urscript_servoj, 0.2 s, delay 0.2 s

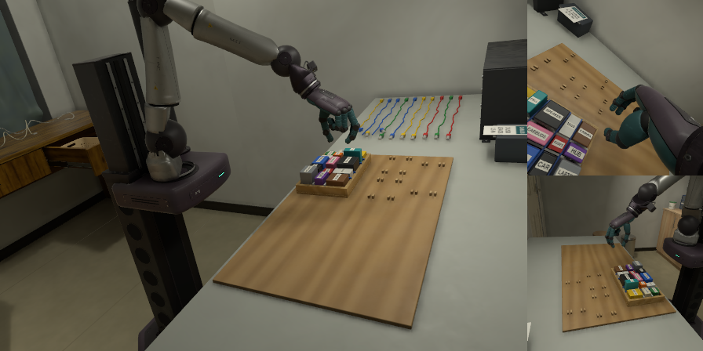R joints -35 11 -17 110 -17 25 31, 521 141 952, 0 0 -100, 100 2 0, 33, tips 15 23 124, 23 71 126, 6 71 125, -10 40 66, -21 39 60. Torso joints 578. Base. Camera 861 -785 1300, -49 77 -40, 87 47 -17
servoj([-0.6112, 0.1983, -0.3047, 1.9142, -0.2984, 0.4313, 0.5415])
rq_move(167)
set_thumb([0.015, 0.023, 0.124])
set_index([0.023, 0.071, 0.126])
set_middle([0.006, 0.071, 0.125])
set_ring([-0.010, 0.040, 0.066])
set_little([-0.021, 0.039, 0.060])
set_torso([0.578])
set_base([0.000, 0.000, 0.0000])

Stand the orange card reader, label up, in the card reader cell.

servoj([-0.0315, 0.2154, 0.0693, 1.8457, 0.4190, 0.4998, -0.6653])
rq_move(166)
set_index([0.023, 0.072, 0.126])
set_base([0.000, 0.000, -0.0001])
